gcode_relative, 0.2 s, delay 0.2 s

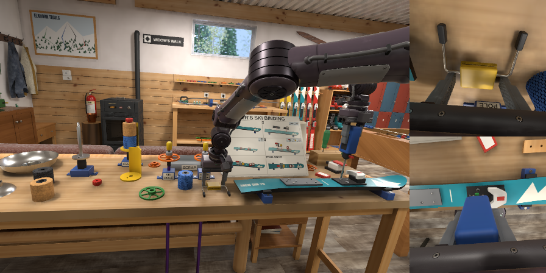R 401 -138 216, -1 0 -100, -30 -95 0, 42. L 616 338 17, 23 -7 -97, 32 95 0, 68. Base. Camera -4 725 385, 85 -46 -24, -46 -88 6

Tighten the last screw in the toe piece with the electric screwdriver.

T1 G91 G1 X0.5 Y0.0 Z0.1 A0.0 B0.0 C0.0 S31.9
T2 G91 G1 X0.0 Y0.1 Z0.0 A-0.3 B0.0 C0.0 S67.8
